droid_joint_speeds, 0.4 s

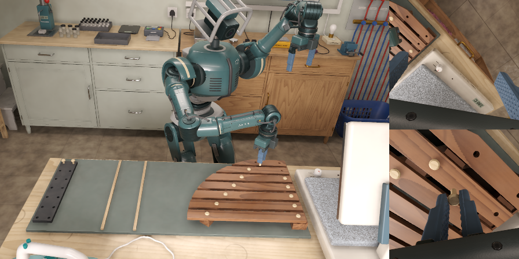R joints 78 25 -73 90 79 -102 44, 487 -94 116, -1 0 -100, -32 95 0, 15. L joints 152 19 -122 75 -35 102 -135, 414 117 451, 1 0 -100, 0 100 0, 110. Torso joints 408. Base. Camera 1175 -984 952, -66 52 -55, 59 81 5

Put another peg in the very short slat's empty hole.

[0.07, -0.61, -0.10, -0.83, -0.13, 0.15, -0.70, 1.00, 0.00, 0.00, 0.00, 0.00, 0.00, 0.00, 0.00, 0.00, 0.000, 0.000, 0.000, 0.000]
